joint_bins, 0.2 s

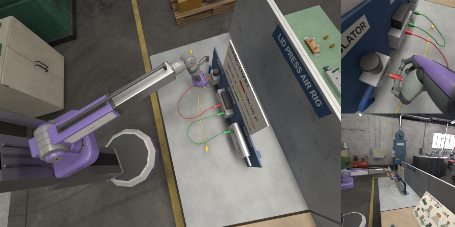R joints -5 88 303 -20 -76 126, 915 17 76, 49 27 -83, -24 -87 -43, 0, tips 19 36 105, 23 58 104, 7 32 69, -8 29 63, -17 31 56. Torso joints 691. Base. Camera 628 -396 980, 0 34 -94, 88 -44 -16

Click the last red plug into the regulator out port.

129 129 135 133 119 123 0 128 128 128 128 128 128 128 128 128 128 128 128 128 128 128 128 128 128 128
